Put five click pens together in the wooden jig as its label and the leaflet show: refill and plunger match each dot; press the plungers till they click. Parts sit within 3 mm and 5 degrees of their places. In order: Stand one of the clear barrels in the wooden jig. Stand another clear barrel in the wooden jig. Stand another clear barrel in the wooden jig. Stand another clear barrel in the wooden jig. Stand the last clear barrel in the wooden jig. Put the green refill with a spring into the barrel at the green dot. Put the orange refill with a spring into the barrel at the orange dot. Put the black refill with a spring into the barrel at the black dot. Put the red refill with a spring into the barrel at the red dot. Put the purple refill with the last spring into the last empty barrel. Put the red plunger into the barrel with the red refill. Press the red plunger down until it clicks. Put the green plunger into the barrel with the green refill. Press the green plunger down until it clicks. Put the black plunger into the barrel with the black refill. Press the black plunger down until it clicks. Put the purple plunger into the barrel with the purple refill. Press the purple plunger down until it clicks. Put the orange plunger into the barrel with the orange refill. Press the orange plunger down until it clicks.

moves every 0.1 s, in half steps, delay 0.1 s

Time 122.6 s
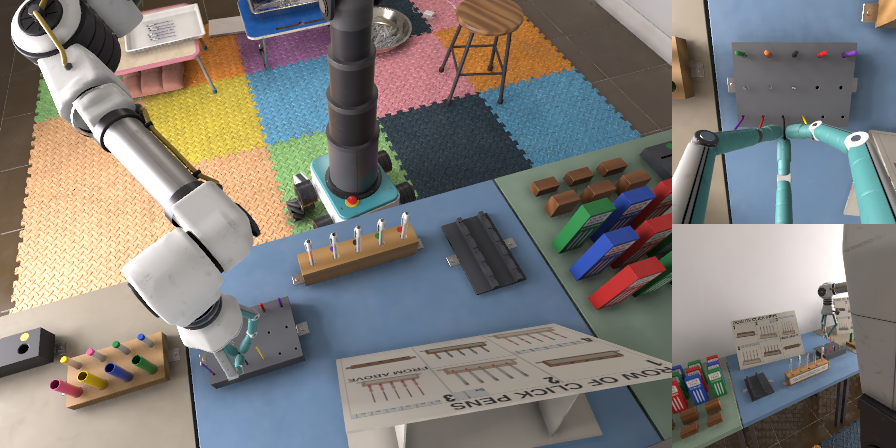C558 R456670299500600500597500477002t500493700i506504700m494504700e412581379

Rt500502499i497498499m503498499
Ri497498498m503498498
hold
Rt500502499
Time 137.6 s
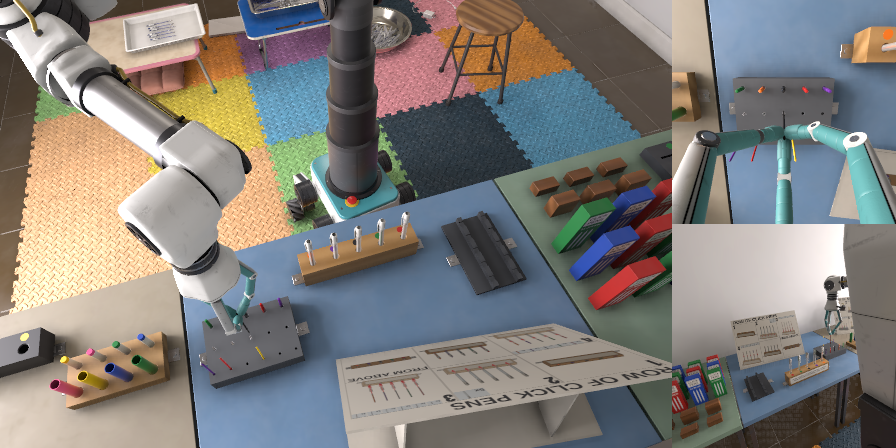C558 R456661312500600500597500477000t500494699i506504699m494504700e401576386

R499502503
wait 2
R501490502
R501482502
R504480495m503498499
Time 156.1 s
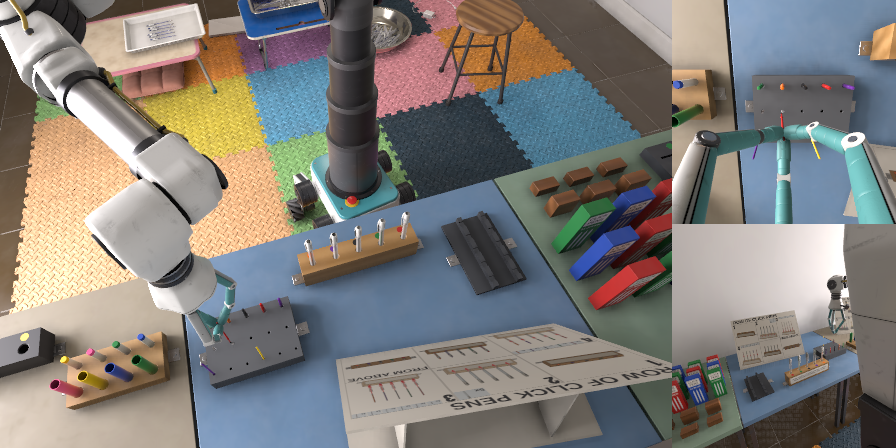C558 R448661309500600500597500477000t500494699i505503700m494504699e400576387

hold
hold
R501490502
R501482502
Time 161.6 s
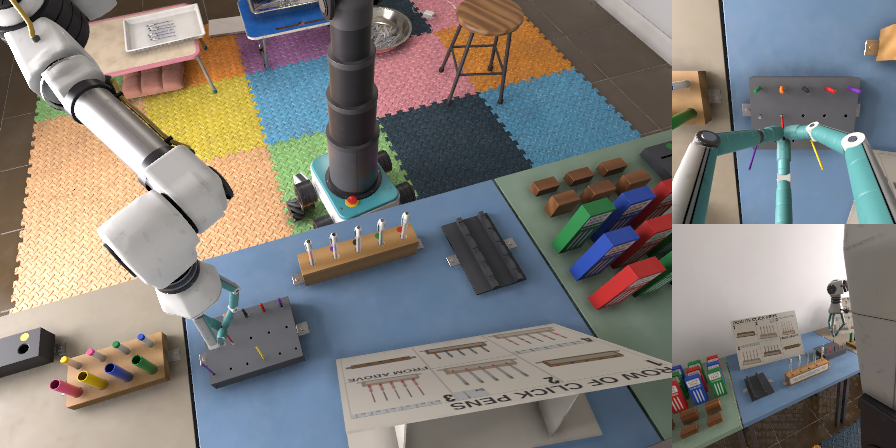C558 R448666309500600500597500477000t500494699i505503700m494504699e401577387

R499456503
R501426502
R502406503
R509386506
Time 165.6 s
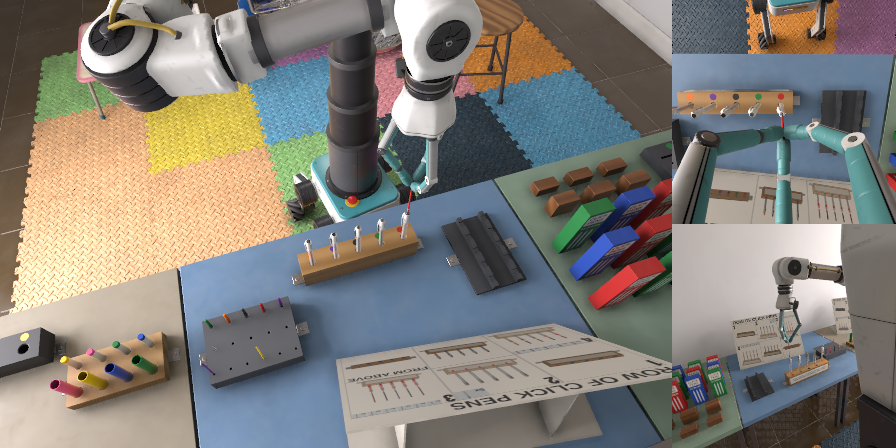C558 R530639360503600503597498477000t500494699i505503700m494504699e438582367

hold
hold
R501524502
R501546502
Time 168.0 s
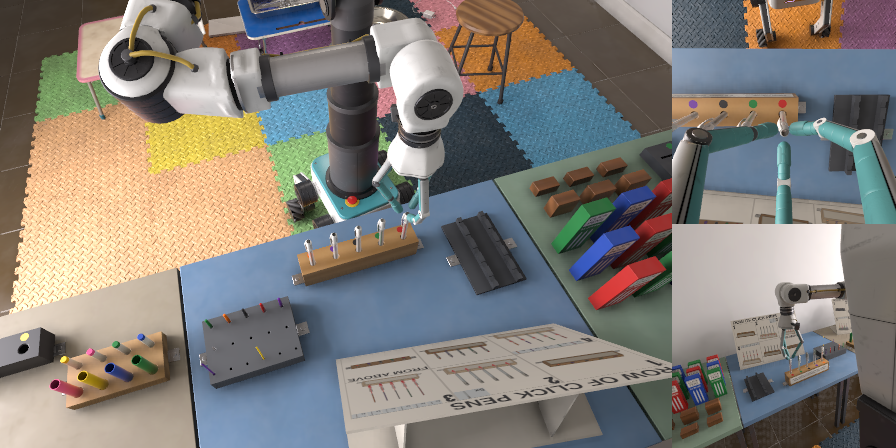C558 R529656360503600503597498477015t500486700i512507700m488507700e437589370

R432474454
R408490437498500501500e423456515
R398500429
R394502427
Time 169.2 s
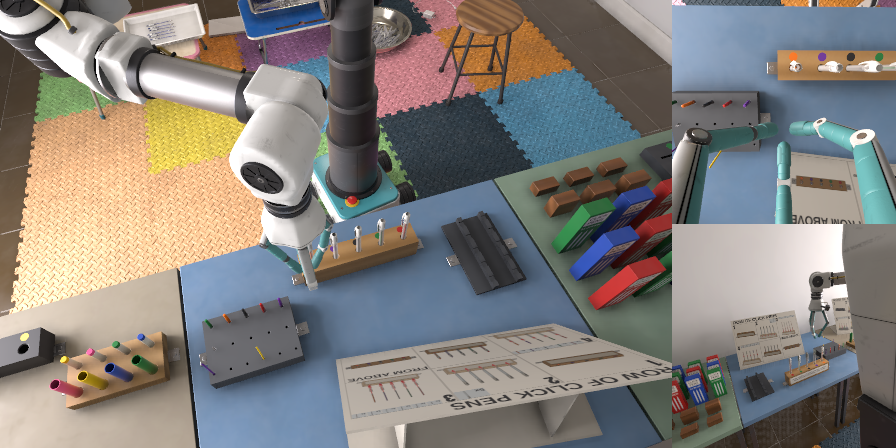C558 R480654325502600502597499477015t500486700i512507700m488507700e408576381

R394502427
R396502426
R399506431497500502500
R407512435
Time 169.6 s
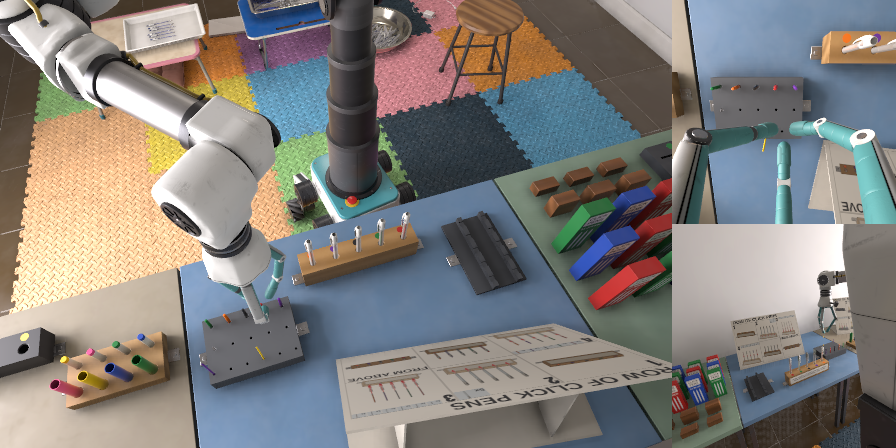C558 R462654312501600501597500477015t500486700i512507700m488507700e405573383

R417516443
R423522449
R430526451
R435528455
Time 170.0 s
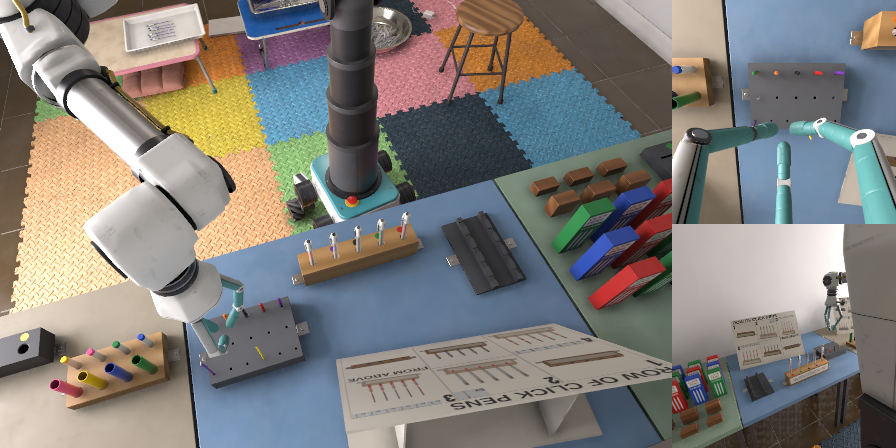C558 R449657302500600501597500477015t500486700i512507700m488507700e405573383

R441526460
R459518475
R478508489
hold
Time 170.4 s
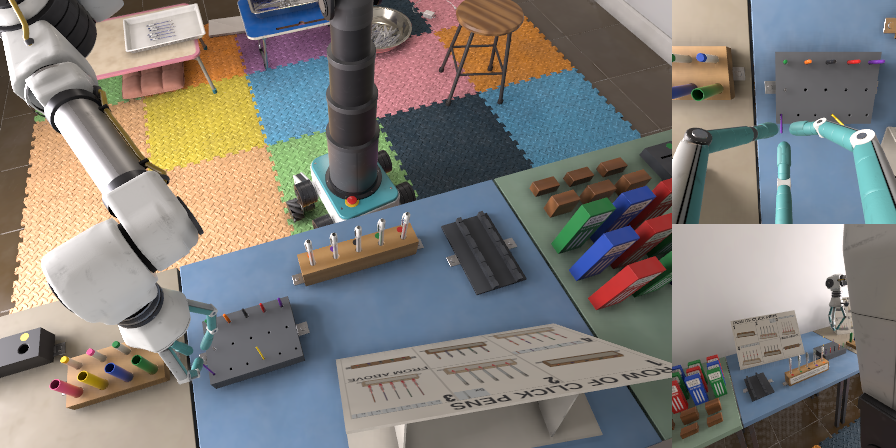C558 R441661297500600501597500477015t500486700i512507700m488507700e406575382

hold
hold
hold
R503516498
R504530492
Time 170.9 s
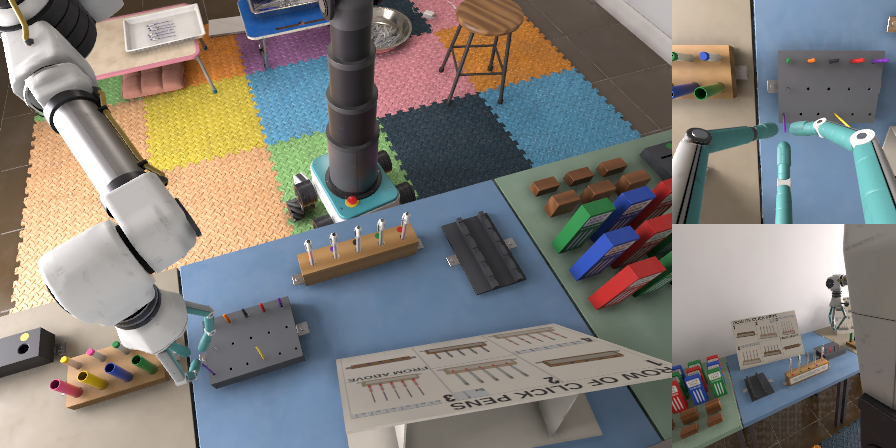C558 R441661296500600500597500477015t500486700i512507700m488507700e407575382

R504538492
R504536495e515504490
R503530501
R501526502
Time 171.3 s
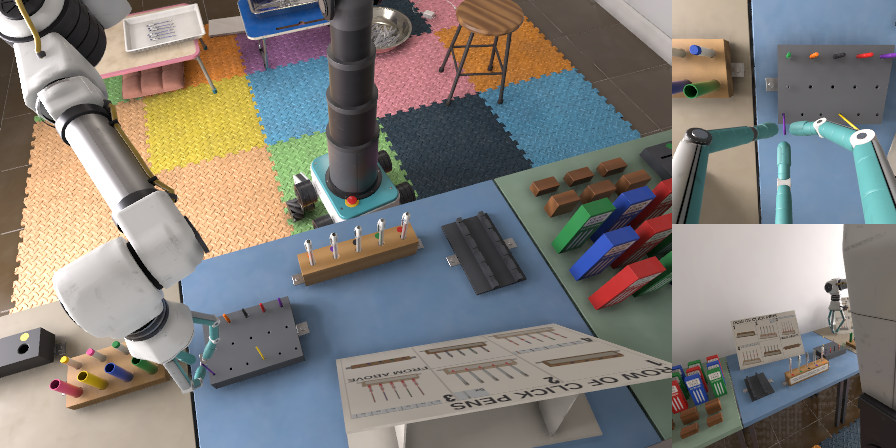C558 R441667295500600500597500477015t500486700i512507700m488507700e409577380

R501520502
hold
hold
Rt500503500i496498500m503498500
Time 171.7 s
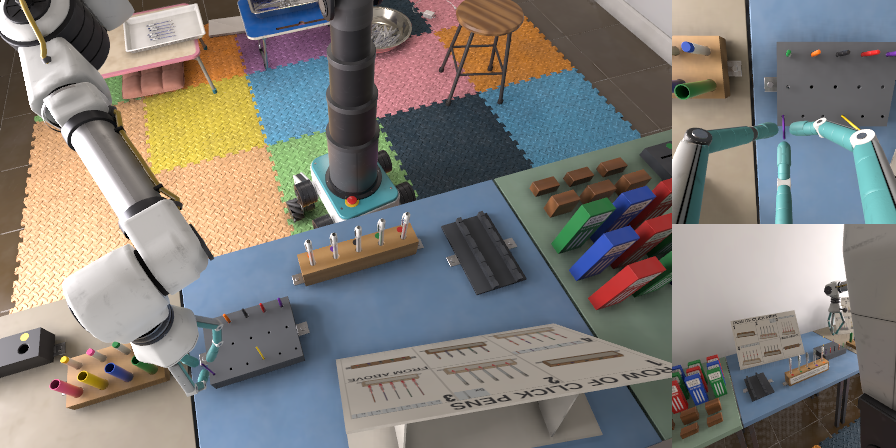C558 R441670295500600500597500477015t500486700i512507700m488507700e410578380

Rt500505500i494497500m505497500
Rt500505500m505497500
Rt500505500i494497500m505497500
Rt500505500i495497500m505497500
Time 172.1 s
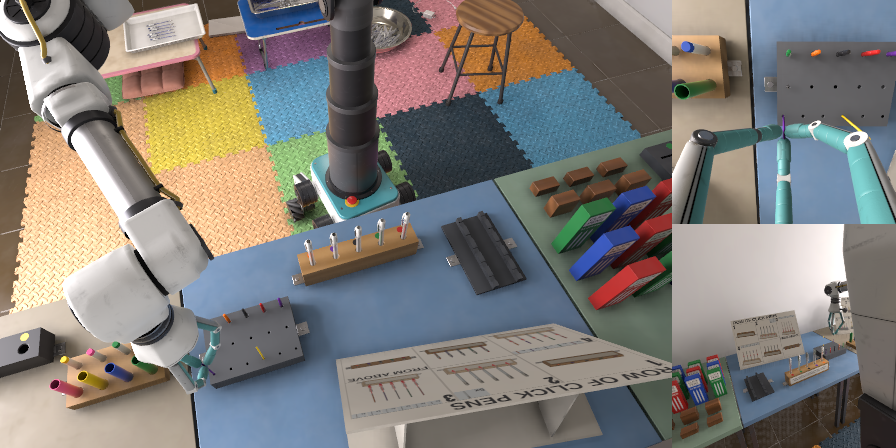C558 R441670295500600500597500477002t500492700i506503700m494504700e410578380

Rt500505500
Rt500502499i496498498m504498498
hold
hold
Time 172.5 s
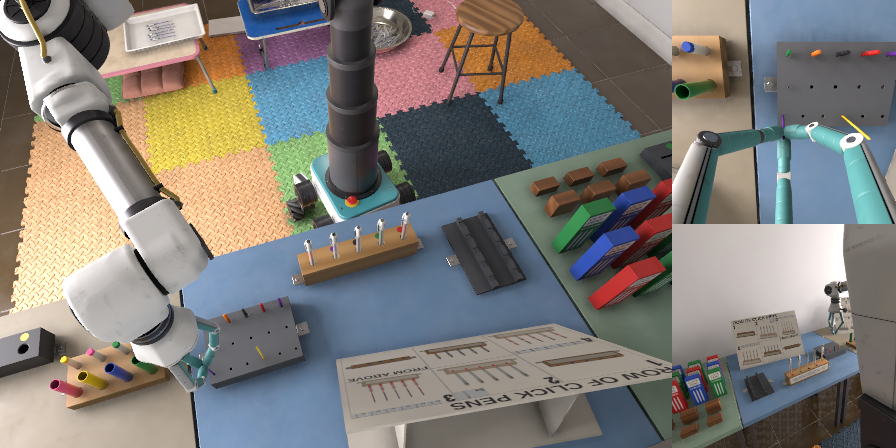C558 R441670295500600500597500477000t500493700i505503700m495503700e410578380

hold
hold
R501478504
R501454504
R499430503
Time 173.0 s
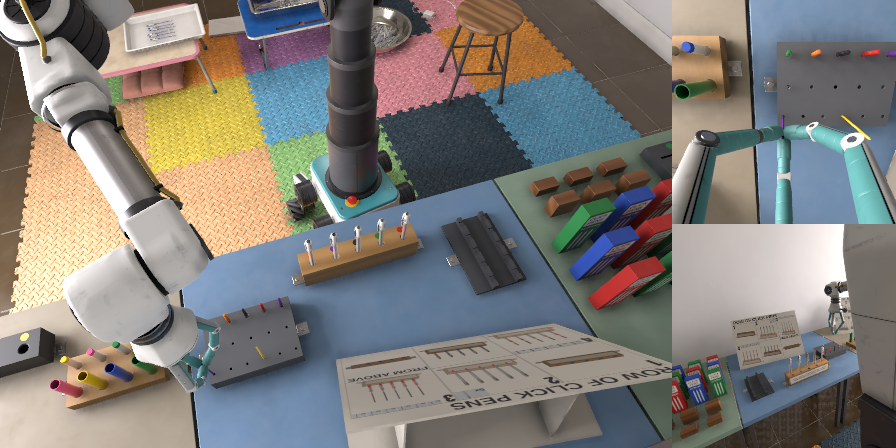C558 R441668295500600500597500477000t500493700i505503700m495503700e409577380

R500424507
R500432522
R496448539
R493470556
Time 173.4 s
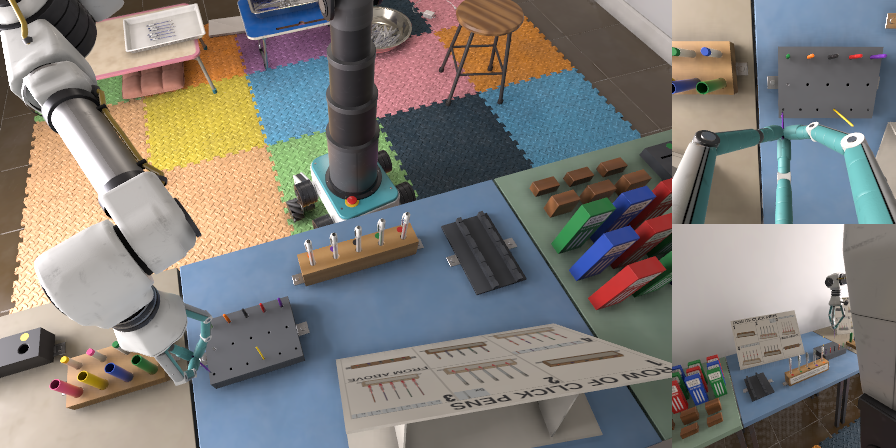C558 R441657296500600500597500477000t500493700i505503700m495503700e405572382

R490486560
R496498547
R498500526
hold
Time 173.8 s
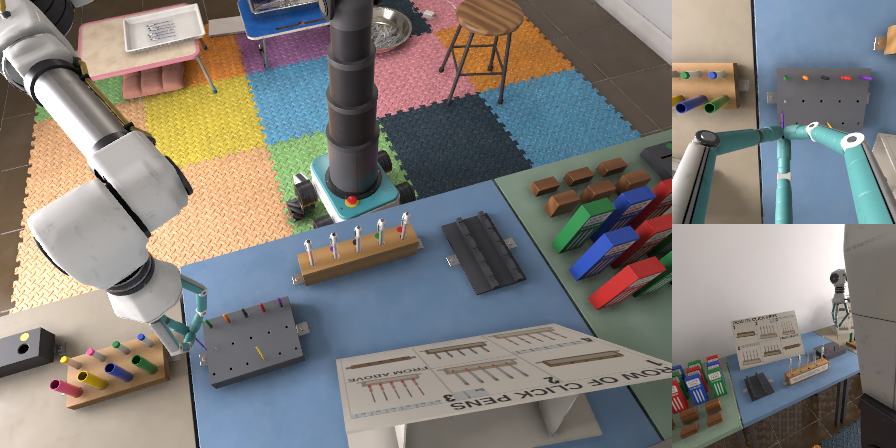C558 R440654305500600500597500477000t500493700i505503700m495503700e399570387

hold
Ri497498499m502497499
hold
R502506506
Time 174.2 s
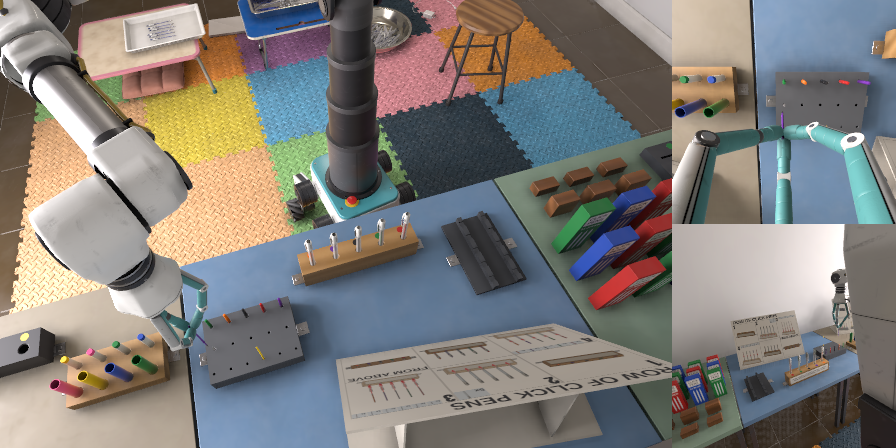C558 R440654305500600500597500477000t500493700i505503700m494503700e399570387

R503516508
R504522509
R503522508
R503520505
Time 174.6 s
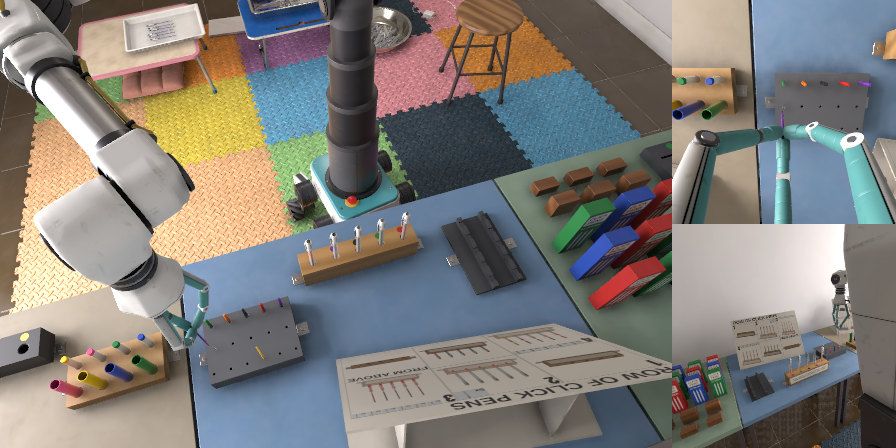C558 R440656306500600500597500477000t500493700i505503700m494502700e399571387

R502516503
Rm503499499
R499506503
hold
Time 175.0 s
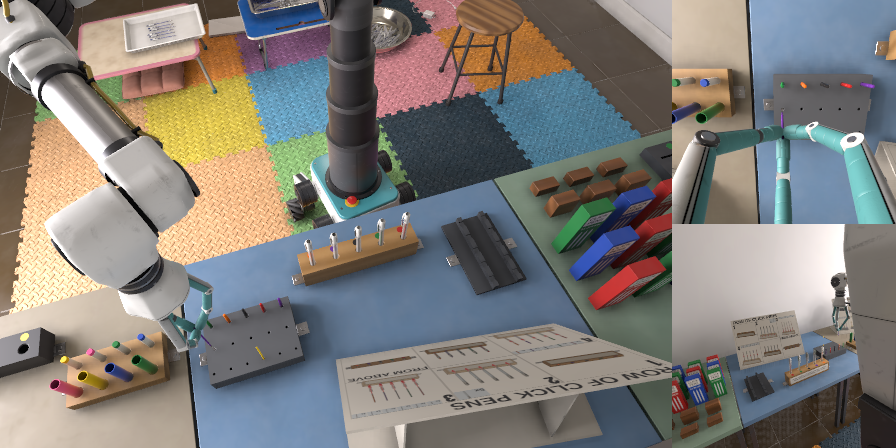C558 R440659306500600500597500477000t500493700i505503700m494503700e399571387

hold
hold
R502496503
R503496505
hold
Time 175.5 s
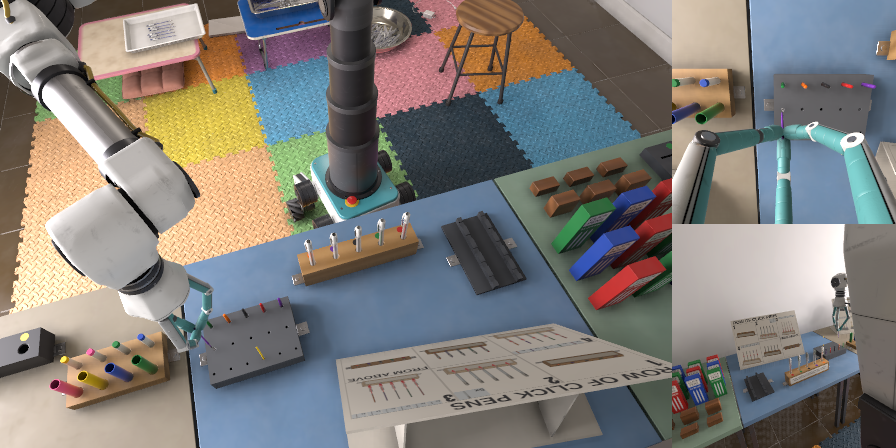C558 R440659306500600500597500477000t500493700i505503700m494503700e399571387

R501500504
R499502503
hold
hold
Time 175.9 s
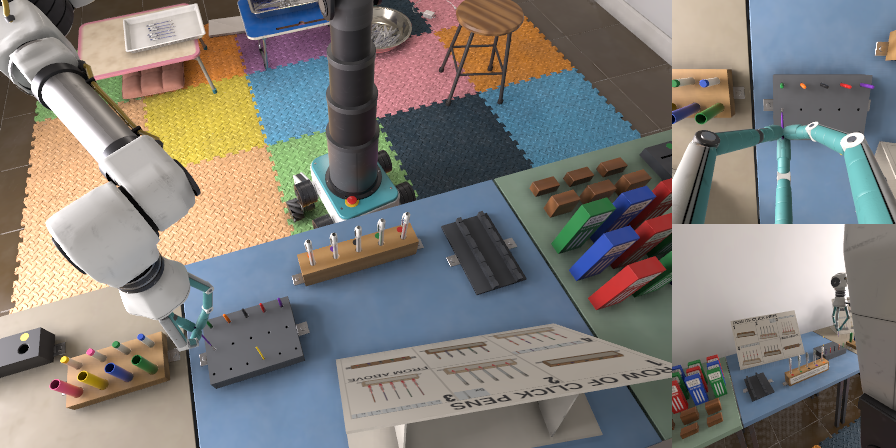C558 R440659306500600500597500477000t500493700i505503700m494503700e399571387

hold
R502506503
R502510503
hold
hold
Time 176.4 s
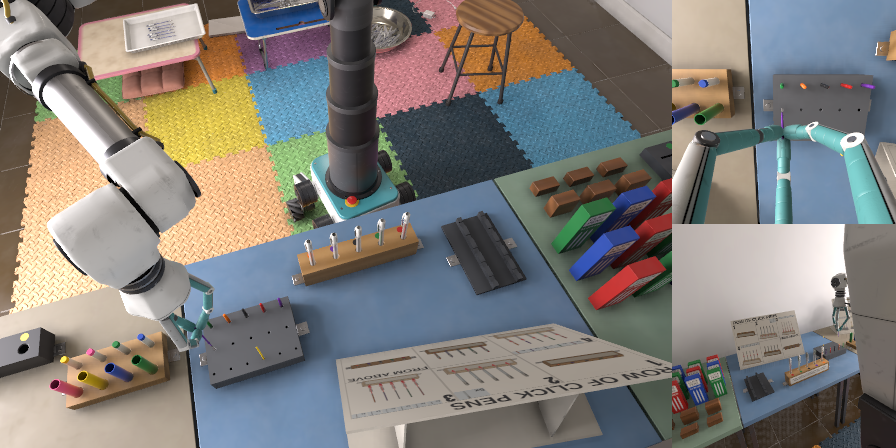C558 R440659306500600500597500477000t500493700i505503700m494503700e399571387

hold
hold
R501506504
R501512504
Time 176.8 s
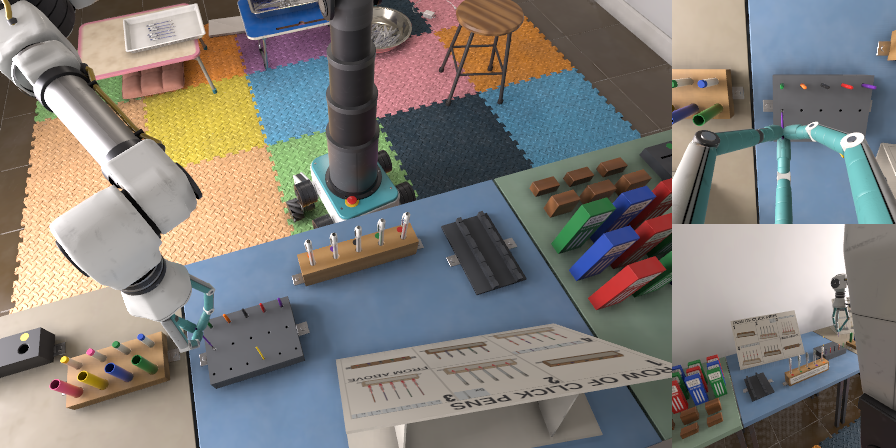C558 R440660306500600500597500477000t500493700i505503700m494503700e399572387

R501516504
R501518502
R501516502
R501516502
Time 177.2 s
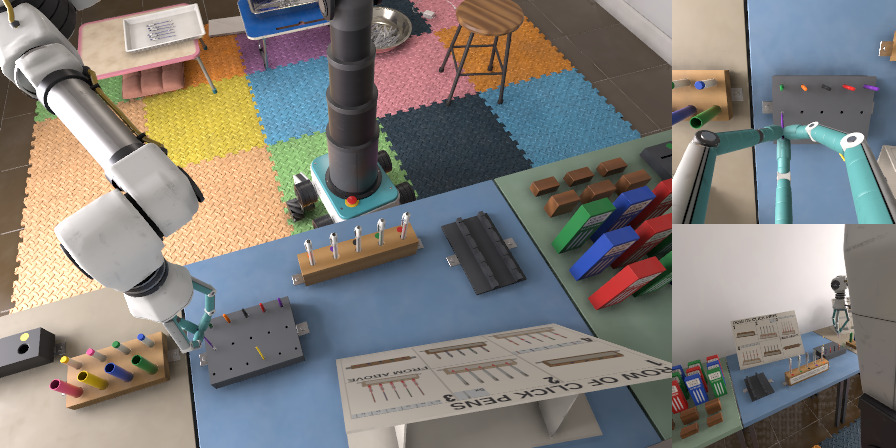C558 R440663306500600500597500477000t500493700i505503700m494503700e399573387

R501516502
R501514502
R501514502
R499512503
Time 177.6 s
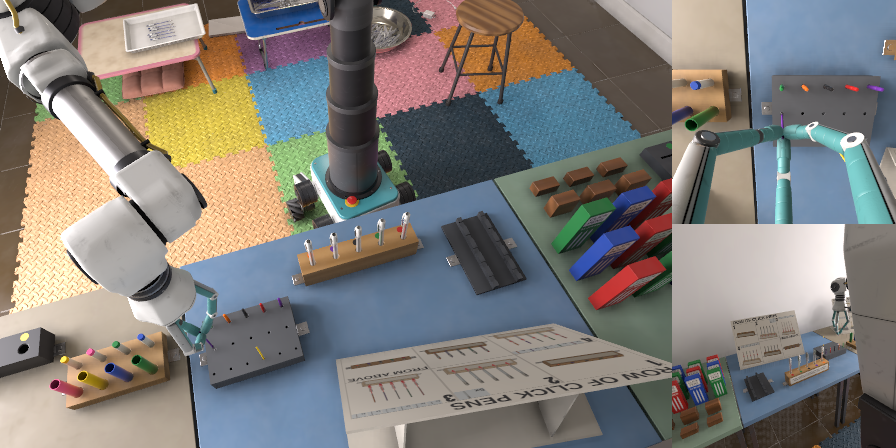C558 R440665306500600500597500477000t500493700i505503700m494503700e400574387

R501508504
hold
hold
hold
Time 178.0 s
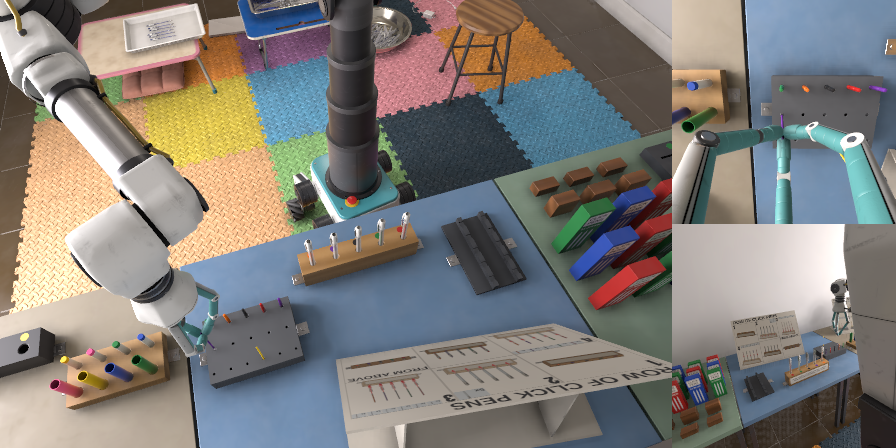C558 R440666306500600500597500477000t500493700i505503700m494503700e400574387

R499480503
R499458503
R501428502
R502408503e486462505
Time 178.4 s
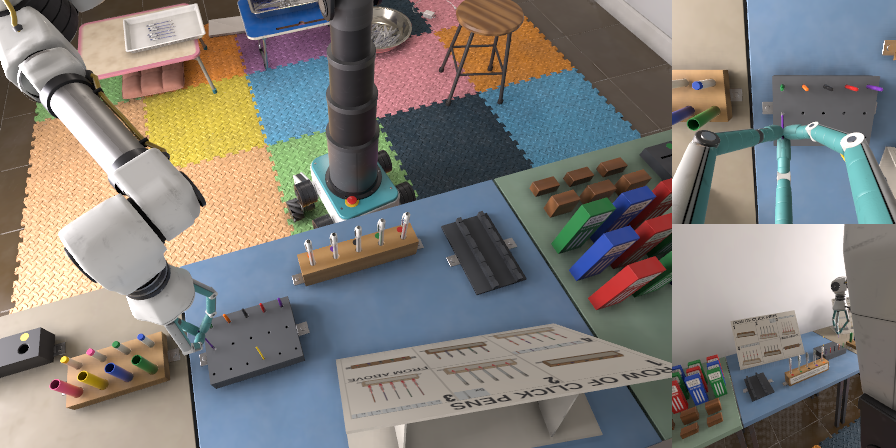C558 R440661306500600500597500477000t500493700i505503700m494503700e399572388

R509388506
R517382515
R542390532
R564410551502500499500
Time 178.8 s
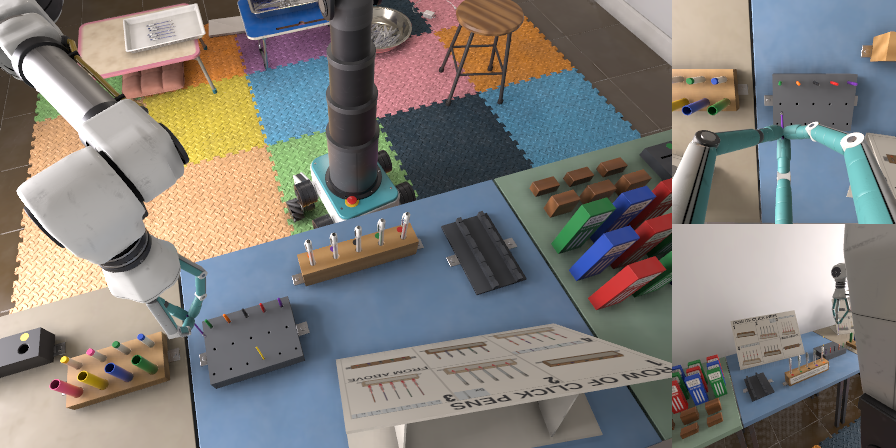C558 R443642308500600500597500477000t500493700i505503700m494503700e396566389

R587438566
R599460577
R607476582503500498500
R608480583
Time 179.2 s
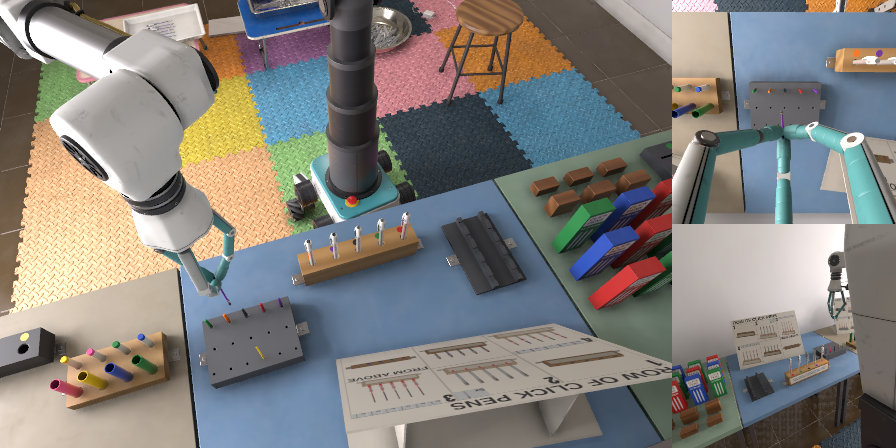C558 R458633320500600500597500477000t500493700i505503700m494503700e396565388

R608482583502500496500e514498485
R607482582e517498483
R604482581502500496500e523496477
R602484578e528502473
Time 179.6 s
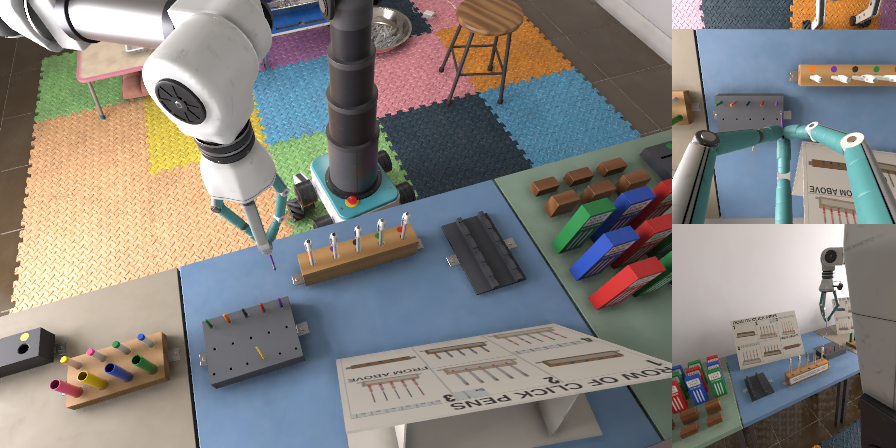C558 R476630333502600500597498477000t500493700i505503700m494503700e400565385

R592492570e532508473
R582498563
R572508555
R564512551
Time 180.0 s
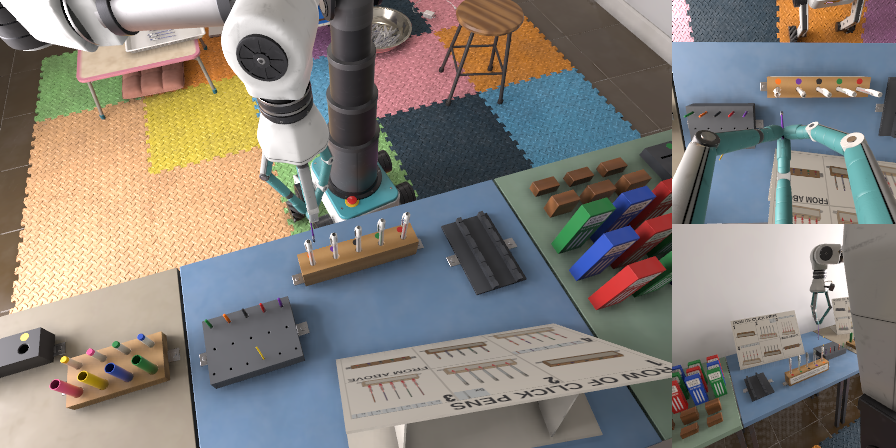C558 R490629344503600501597498477000t500493700i505503700m494503700e406568381

R544512535502500499500
hold
hold
hold
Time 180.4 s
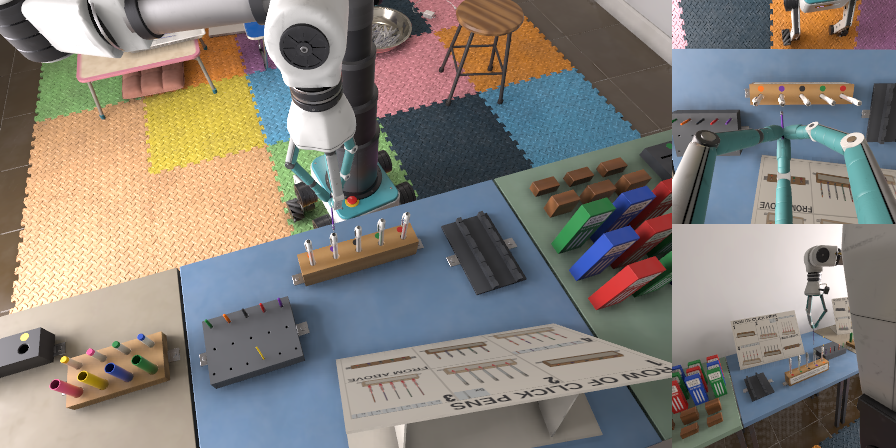C558 R496630348503600502597498477000t500493700i505503700m494503700e409570379

hold
hold
R502508506
R501514509
R499520513
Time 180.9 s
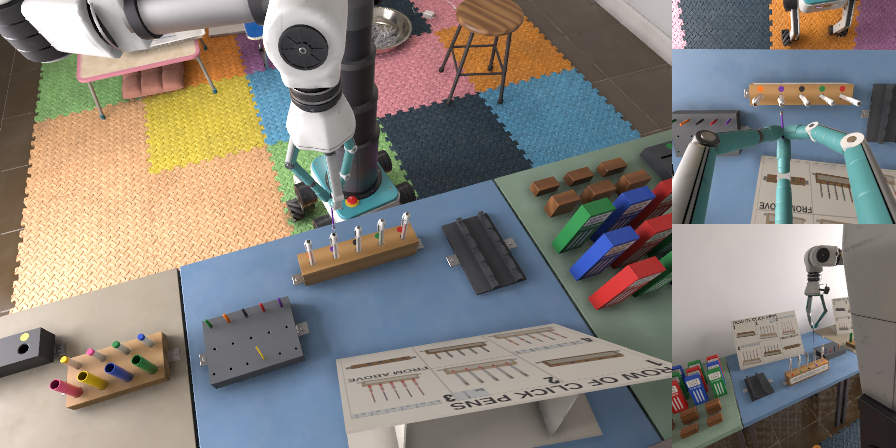C558 R496631348503600502597497477000t500493700i505503700m494503700e408570379

R499520513
R500520510
R501522504
R501524502
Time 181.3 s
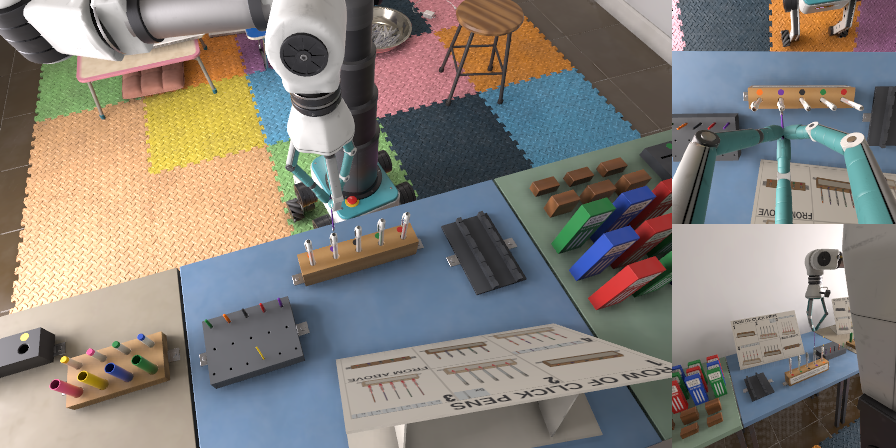C558 R496634350503600502597497477000t500493700i505503700m494503700e408571380

R501524502
R501524504
R501522504
hold
